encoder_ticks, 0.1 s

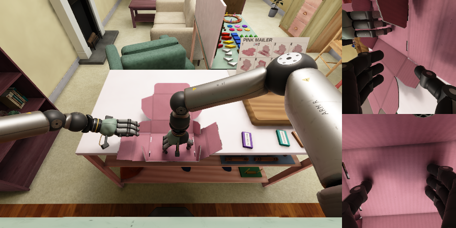R joints 90 12 -119 100 -61 -4 87, 446 -28 820, 0 1 -100, 0 100 1, 90, tips 0 -55 145, 23 52 147, 0 53 147, -23 52 147. L joints 77 65 -114 102 -15 28 38, 494 180 881, 14 -82 -55, 11 57 -81, 50, tips 0 35 145, 23 -33 146, 0 -33 146, -23 -33 146. Torso joints 764. Base. Head 0 52. Camera 126 2 1484, 62 0 -78, 0 -100 0
3076,2180,697,3181,1355,2000,3033,90,0,-55,145,23,52,147,0,53,147,-23,52,147,2929,2792,749,3206,1875,2370,2482,50,0,35,145,23,-33,146,0,-33,146,-23,-33,146,764,0,0,2048,2048,2636

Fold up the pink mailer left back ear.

3065,2169,689,3161,1355,2004,3028,92,0,-56,145,23,54,147,0,53,147,-23,59,147,2910,2714,776,3074,1885,2434,2487,50,0,35,145,23,-33,146,0,-33,147,-23,-33,146,763,0,0,2048,2047,2636
